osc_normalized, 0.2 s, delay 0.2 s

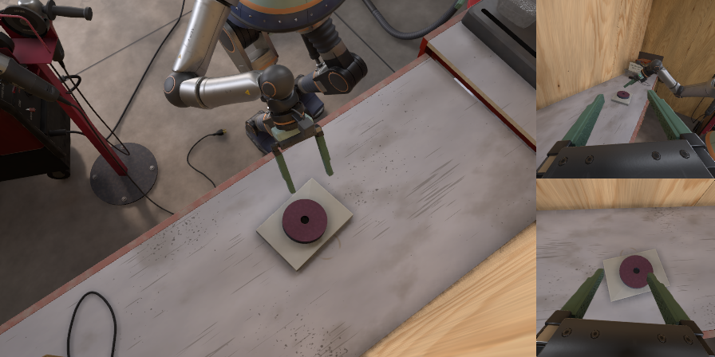R 479 -425 146, 60 -20 -78, -33 -94 -1, 80. L 426 41 303, 21 -98 -7, -94 -22 28, 80. Camera 748 -747 1095, -32 25 -91, 70 71 -6

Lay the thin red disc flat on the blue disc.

[-0.010, 0.006, 0.015, 0.000, 0.000, 0.000, -1.00, 0.000, 0.000, 0.000, 0.000, 0.000, 0.000, -1.00]
